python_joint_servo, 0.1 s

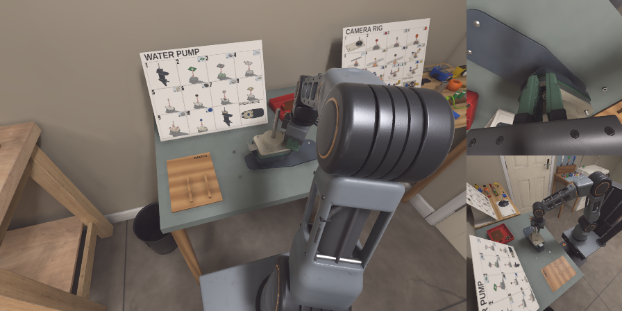R joints 23 11 110 2 58 -70, 435 -152 97, 2 2 -100, -73 69 0, 9. Torso joints 424. Base. Head -14 49. Camera 15 147 590, 64 -16 -75, -25 -97 0
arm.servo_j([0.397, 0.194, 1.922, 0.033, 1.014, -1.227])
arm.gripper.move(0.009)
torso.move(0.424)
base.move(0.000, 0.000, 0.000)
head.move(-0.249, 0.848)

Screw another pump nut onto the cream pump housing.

arm.servo_j([0.387, 0.179, 1.941, 0.044, 1.011, -0.682])
arm.gripper.move(0.000)
